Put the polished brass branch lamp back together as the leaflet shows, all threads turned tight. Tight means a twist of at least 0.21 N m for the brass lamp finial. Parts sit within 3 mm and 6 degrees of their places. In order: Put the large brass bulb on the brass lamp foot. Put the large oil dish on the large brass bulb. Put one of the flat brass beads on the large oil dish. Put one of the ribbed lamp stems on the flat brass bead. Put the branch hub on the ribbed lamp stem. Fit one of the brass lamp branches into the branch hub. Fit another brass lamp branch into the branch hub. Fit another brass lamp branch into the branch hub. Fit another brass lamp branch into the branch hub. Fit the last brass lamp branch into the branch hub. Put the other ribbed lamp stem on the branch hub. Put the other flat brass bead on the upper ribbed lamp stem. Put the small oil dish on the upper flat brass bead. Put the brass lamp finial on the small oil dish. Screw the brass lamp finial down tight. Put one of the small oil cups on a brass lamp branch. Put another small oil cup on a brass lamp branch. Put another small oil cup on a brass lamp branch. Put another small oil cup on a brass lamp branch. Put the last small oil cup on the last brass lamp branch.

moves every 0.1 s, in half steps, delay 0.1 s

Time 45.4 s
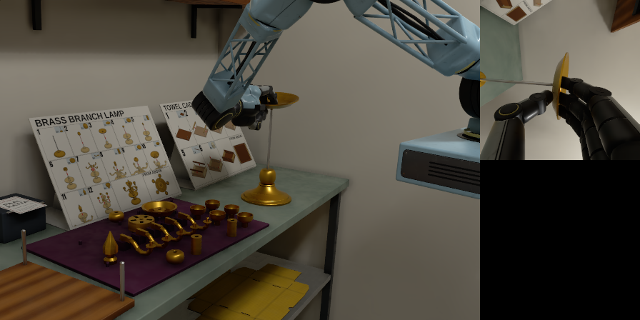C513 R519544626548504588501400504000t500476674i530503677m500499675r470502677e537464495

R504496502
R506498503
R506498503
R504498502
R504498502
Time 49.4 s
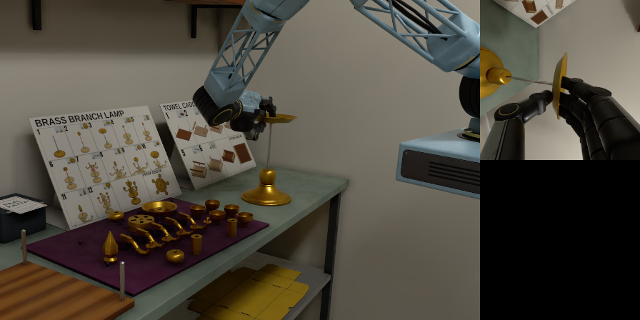C513 R518558626547523585509403521001t500475675i530503677m500499675r470503677e536462501

R502578502494500503500i500491495m500496498e477532521
R502578502494500503500e479532524
R502580502494500503500t500508498m500497498e478540517
R502578500494500503500r500492496e480540512
R502568500494500503500e483534510
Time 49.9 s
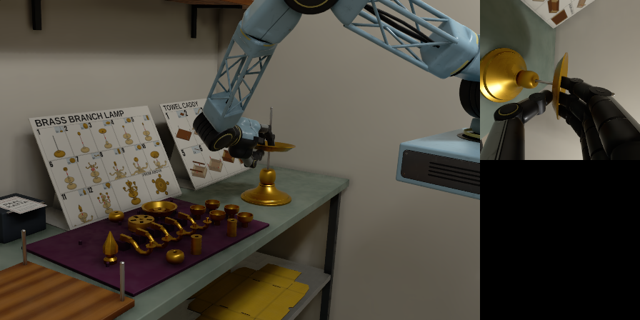C513 R518578627546529584513404527001t500475675i530503677m500499675r470503677e530473506

R502554502494500503500i500492496e487526508
R502530500e493512505
Re500500504
Re502496498
hold
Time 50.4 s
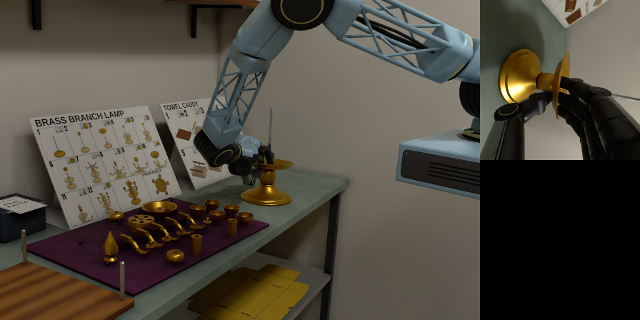C513 R518588627545533583514406530001t500475675i530503677m500499674r470503677e528476507

hold
R500500500
R500504500
R500508502
R502508502
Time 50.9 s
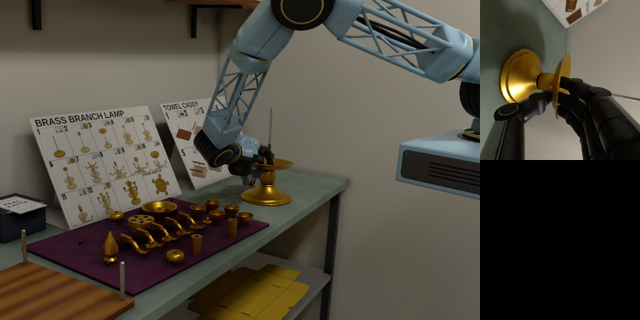C513 R518589627545533583514406530001t500475675i530503677m500499674r470502676e528477507

R502508500500500500500
R502508500
R500510500
R500498500
hold
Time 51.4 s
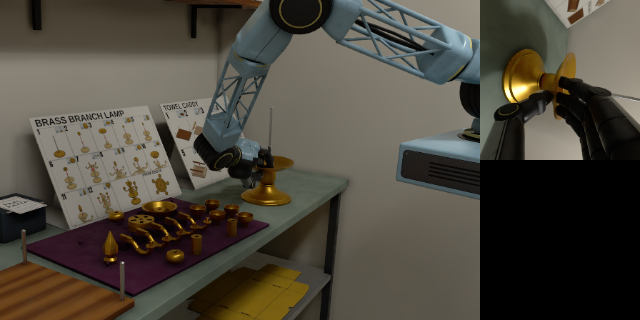C513 R518591627546533583514406530001t500474675i530502676m500499674r470502676e527478507

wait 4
R500500500500500500500t500507498i500494497m500499500r500495497
Rt500503499i500497499r500498499
Rt500499500i500501500m500500499r500501500
Rm500501500
Rt500499500
Rt500499500i500501500m500501500r500501500
Rt500497500i500502500m500503500r500502500
Rt500493500i500509500m500509501r500509500
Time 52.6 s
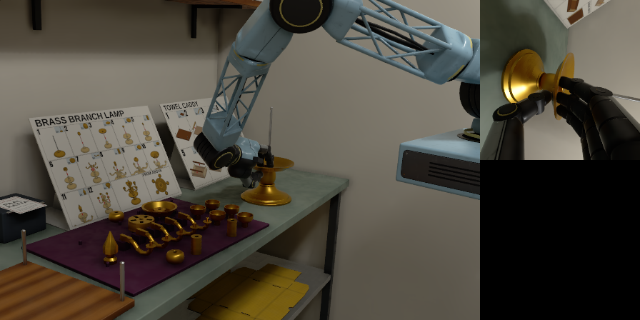C513 R518590627545533583515406530005t500472675i530505677m500500674r470504676e528478507

Rt500490501i500516501m500519503r500516501
Rt500488501i500518501m500519503r500522502
Ri500518501m500520502r500519501
Rt500496500m500514502
Ri500507500m500509501r500506500
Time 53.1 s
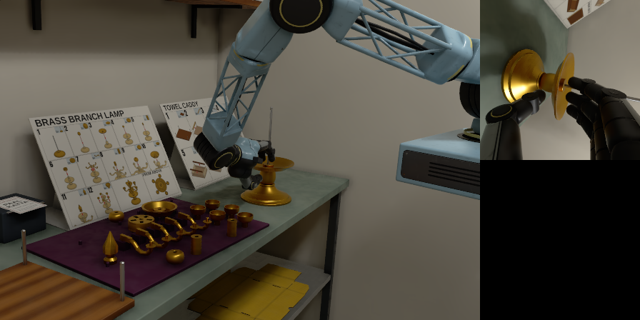C513 R518590627545533583514406530043t500460676i530527678m500526677r470528678e527478507

Rt500502499
Rt500502500m500502500
Rt500503500
Rt500503500
Rt500503500
R499498496t500503500
R492496485t500503500
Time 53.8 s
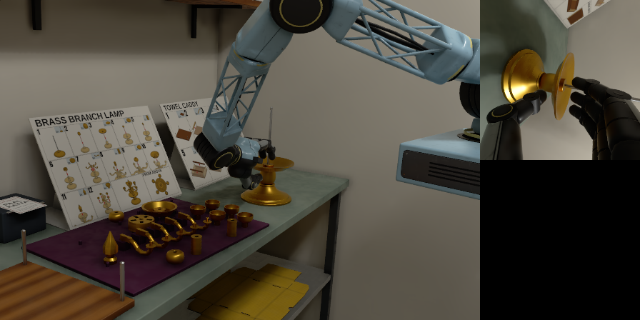C513 R518590626545533583514406530043t500464676i530530678m500530678r470530678e528478507

R484492470498500502500t500503500
R479488459
R477478457494500503500
R481462461485500508500t500501500
R484444470474500515500
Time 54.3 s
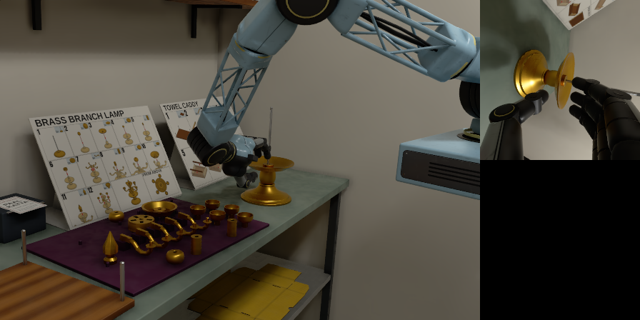C513 R513586617544539581517408535040t500467676i530530678m500530678r470530678e531470505

R489438476470502518500
R487438478468502518500
R487438478470502516500e567388559
R489438478470500516500
R490442481470502516500
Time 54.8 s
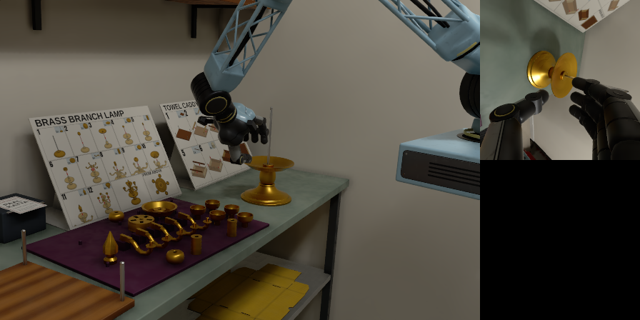C513 R510570611536564567530424557040t500467676i530530678m500530678r470530678e547441516

R490450483474502515500
R494462487480502512500
R497474492487500506500
R499488496492500503500
hold
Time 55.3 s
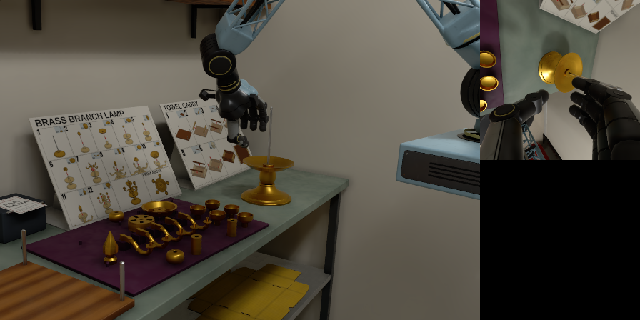C513 R508562607530577556536436568040t500467676i530530678m500530678r470530678e558429524

hold
R500500500
Ri500501500
Rt500494502i500510503m500506502r500510503
Rt500476506i500528505m500524505r500528504
Rt500458505i500565496m500539504r500565496
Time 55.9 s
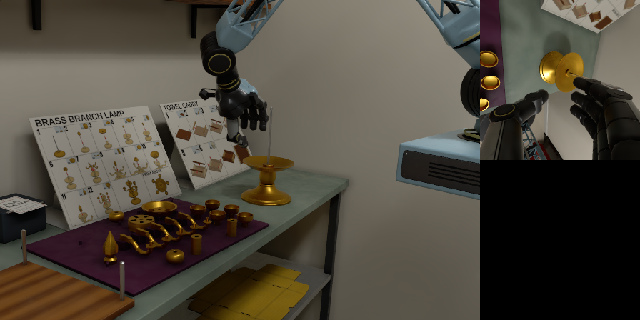C513 R508562607530577556537436568054t500460678i530541681m500538681r470541681e558429524

Rt500449498i500574483m500549498r500574483
Rt500462495i500555481m500538495r500555481
Ri500526486r500527485
Rt500489497i500515489r500514490
Rt500493497i500511491r500510492
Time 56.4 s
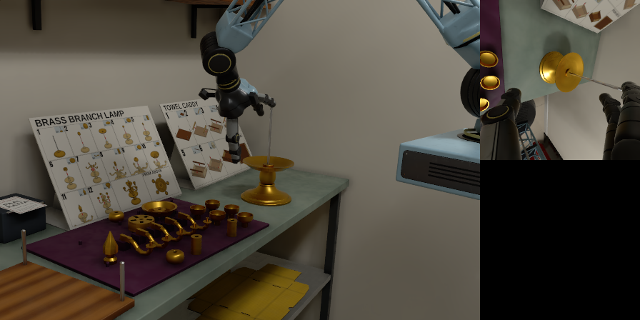C513 R508562607530577556537436568152t500410677i530617663m500589678r470617663e558429524

R500500500t500498499m500500499r500508494
R493504495498492502500t500503500m500496500
R481508490496480501500t500507500m500493500
R468514484494464503500t500509500m500490500
R454520478489450505500t500510499m500490500
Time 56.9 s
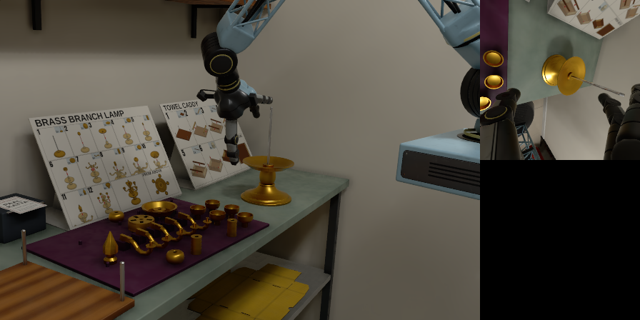C513 R504564606522579557528438574144t500415677i530625657m500582678r470625657e559428524

R447524473485440504500t500509499m500490499
R441526471483436504500t500507499m500490499
R439526470482434502500t500506500m500490500
R439526470482432500500t500506500m500489500
R441526473484434498500t500507500m500489501
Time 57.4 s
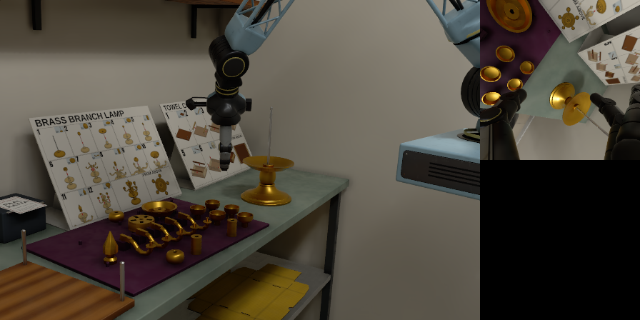C513 R488570598492586550483450585116t500426676i530625657m500566678r470625657e563424530

R443526475484440498500t500508500m500489500
R445522475484442498500t500509500m500489500
R448522478486444496500t500509500m500488500
R448520480487446494500t500509500m500488500e498512578
R446522477487446492500t500509500m500488500e493520576
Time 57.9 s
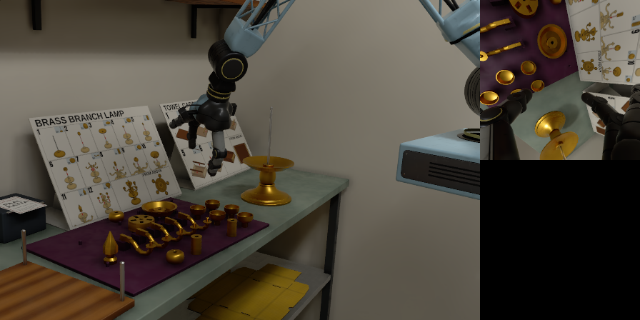C513 R474576592475592532441460570087t500438676i530625657m500548678r470625657e563426547

R446522477487446492500t500509500m500489500e491526575
R448522478489446493500t500509500m500495500e490532585
R444524477491444491500t500509500m500495500e488542597
R440524477491442489500t500510500e485554605
R436526476492438487500t500511500
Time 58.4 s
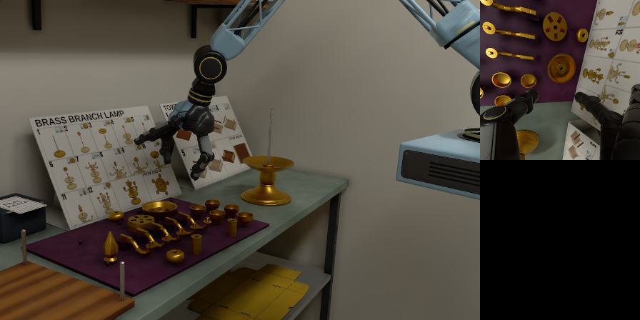C513 R460583585474596512411471536064t500450676i530625657m500537678r470625657e560435568

R435524474492434487500t500511500m500499500
R431526471494434485500t500502499i500499501m500495499r500499501
R431528471498434486500t500501500i500499500m500500499r500499500
R431528469500434486500t500503500i500499500m500501500e444592525
R431528469502434486500t500504500i500501499r500501499
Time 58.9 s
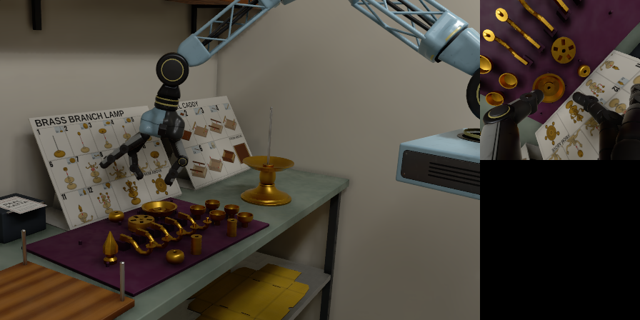C513 R444589578486599498403485480054t500458676i530623658m500535678r470621660e549457584

R431528467504434486500r500503497
R433532470505436489500r500503497
R435534470507438489500r500505496
R445536473507446491500
R462542481507464495500r500505496
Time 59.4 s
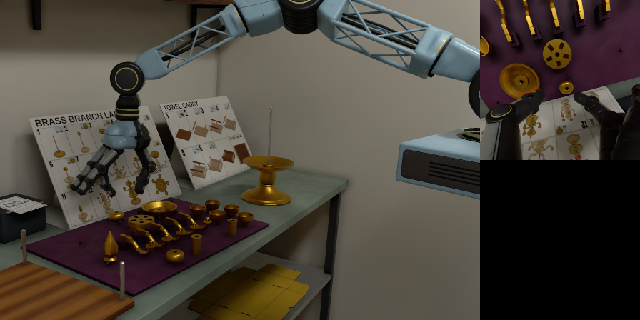C513 R427597571499600498427498432052t500461676i530625656m500536678r470622660e534482578

R481538492504482499500r500504497
R494522497r500501498
hold
R502500500r500501499
Rr500505496
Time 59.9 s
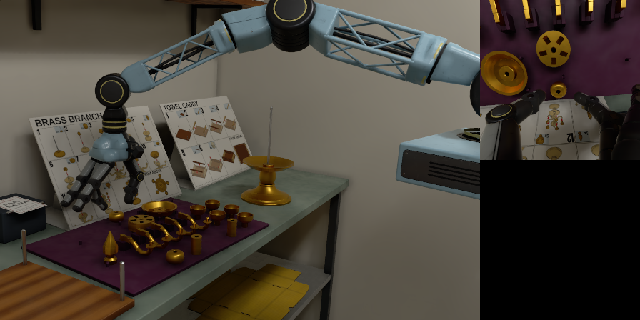C513 R425603569500600500433500426052t500461676i530625656m500536678r470621661e531488575

Rr500505496
Rr500502498
hold
R500508504r500501499
R501520508
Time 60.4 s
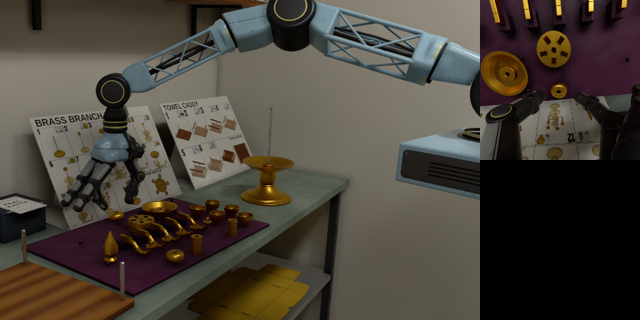C513 R425603570500600500433500426052t500461676i530625656m500536678r470622659e531488575

R501534510
R501542506
R500538502
R500528500
R500514502
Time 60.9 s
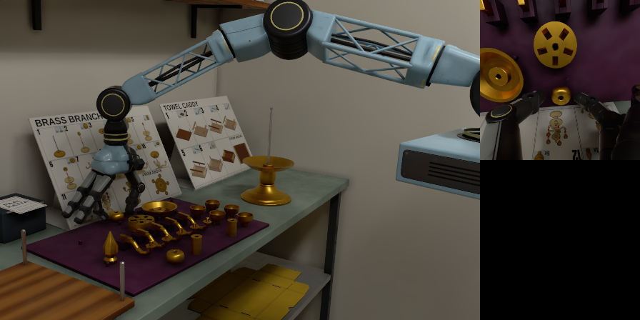C513 R425612571500600500433500426052t500461676i530625656m500536678r470624658e529493576

R502508502r500502498
Rr500502498
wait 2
R500504500500500500500t500503500m500498500r500499500
Rt500506500m500494500
Rt500509500m500491500
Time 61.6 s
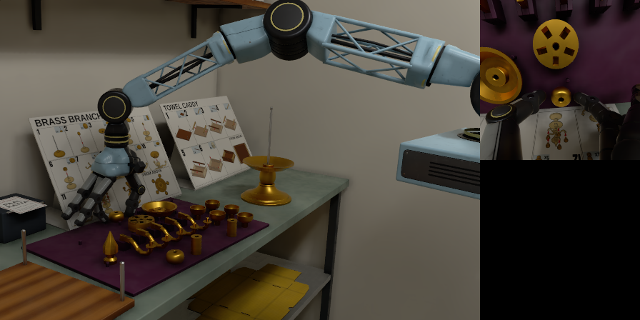C513 R425612571499600500433499426049t500462676i530625656m500535678r470623659e529493576

Rt500512500m500489500
R500504500t500512500m500497500
Rt500503499i500498502m500494498r500503498
Rt500508496i500494505m500483494r500499500
Rt500514494i500493506m500472489r500495504
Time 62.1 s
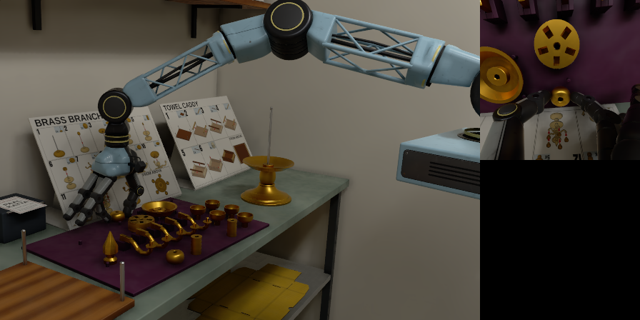C513 R425612571500600500433500426035t500470676i530623658m500528678r470622659e529493576

R500498500t500516494i500492506r500492506
R500480500t500519494i500492506m500473490
R502458502i500492506r500492506
R513430510500506500500i500492505r500492505
R530414520500510500500i500492505r500492505
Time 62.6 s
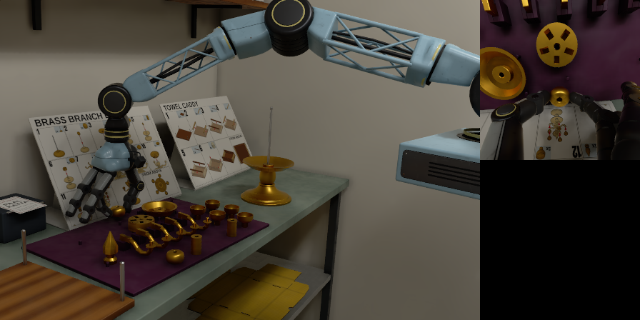C513 R426605572499600500432499426032t500471675i530611668m500526677r470612667e531488577

R552416537500518498500i500492505r500492505e546416536
R571430549500524498500i500492505r500492505
R580438556500526498500i500492505r500492505
R582438556500526500500i500493504r500491504
R580438556498528500500
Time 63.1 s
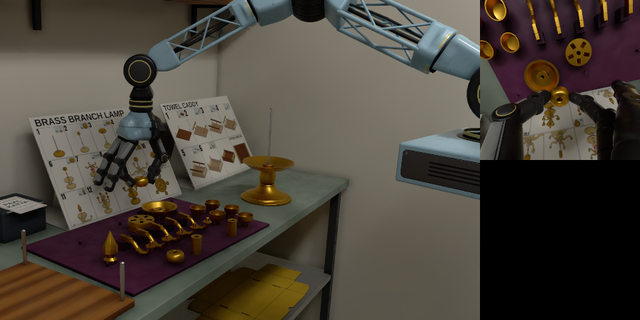C513 R443587583499600501420499441032t500471675i530599675m500526677r470600674e545464586

R580438556498528498500r500495502
R580438558498526498500
R580438554500526498500
R582438556500528498500
R580438556500528498500e571438515
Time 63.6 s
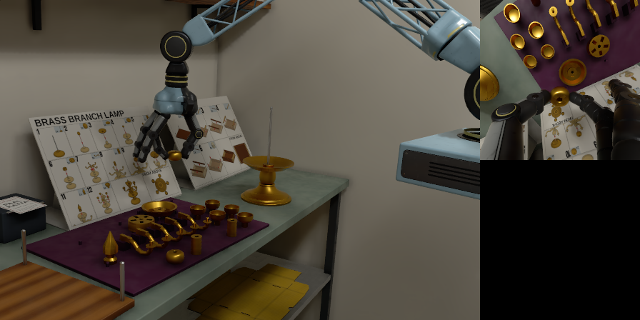C513 R463572597499600500408499462032t500471675i530597676m500526677r470595676e563445590

R580438556498526498500e571444513
R580440558498526498500e570446507
R580440556500526498500e568446500
R580438556500526498500e569446496
R580438556498528498500
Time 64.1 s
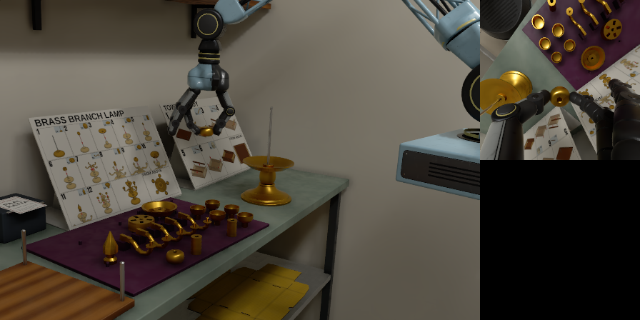C513 R483557611499600500401499484032t500471675i530597676m500526677r470595676e582430591

R578440556498528498500
R578440556500526498500
R578438556500526498500
R580438554500526500500
R580440556500526500500
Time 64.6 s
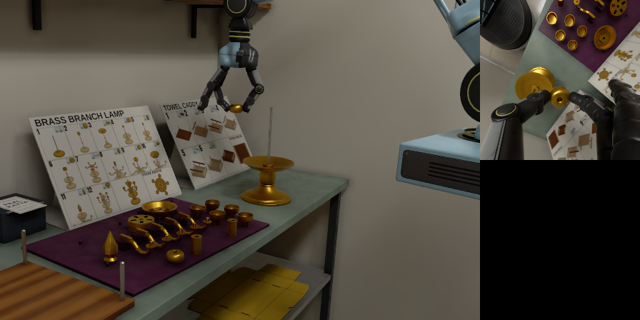C513 R503542625499600500400499508032t500471675i530597676m500526677r470595676e599418587

R580440556500526498500
R578440556498526498500
R574446551498526498500
R567458546500524498500
R548486534500516498500
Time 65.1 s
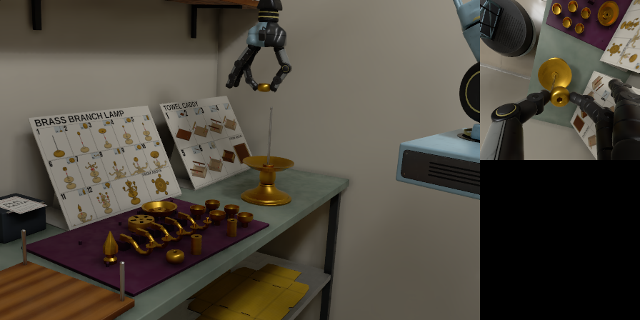C513 R523528638499600500405499530032t500471675i530597676m500526677r470595676e611411581

R528510520500508500500
R511514509500504500500
R504504502500502498500
hold
hold
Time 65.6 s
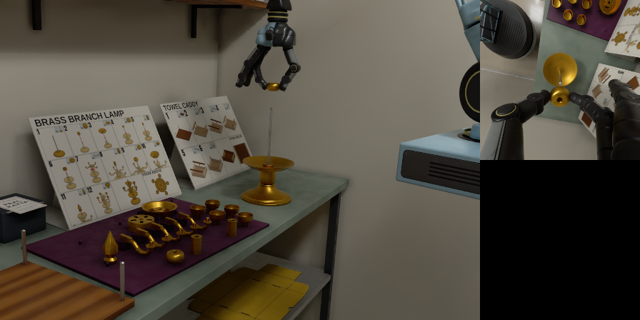C513 R526530641500600500406500534032t500471675i530597676m500526677r470595676e612411582

hold
hold
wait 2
R500510500
R500522500
R500536502500500502500
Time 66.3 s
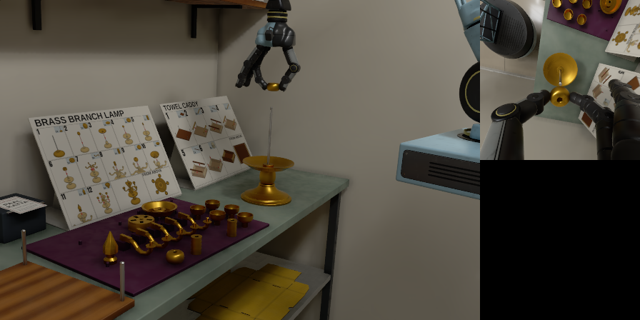C513 R526531641500600500406500534032t500471675i530597676m500526677r470595676e612411583

R498542502e498510520
R500538500502500502500
R500530500
R500516500
hold
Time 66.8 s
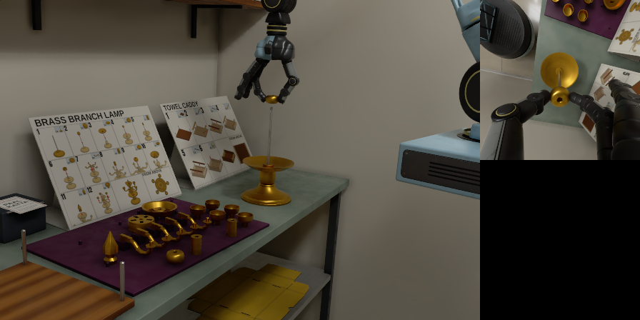C513 R526540641499600501406498534032t500471675i530597676m500526677r470595676e611413586

R500498500
hold
hold
hold
hold
R500504500
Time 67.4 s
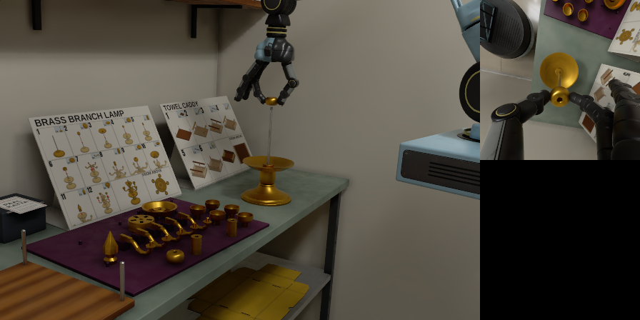C513 R526541641498600501406498534032t500471675i530597676m500526677r470595676e611413586

R500508500
R500512500
R502510500
R502510500
R500510500
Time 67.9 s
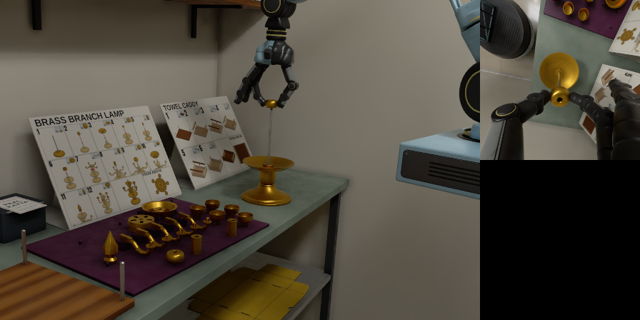C513 R526543641499600501406498534032t500471675i530597676m500526677r470595676e610414587

hold
hold
hold
R500506500506500497500
R500516498513500496500
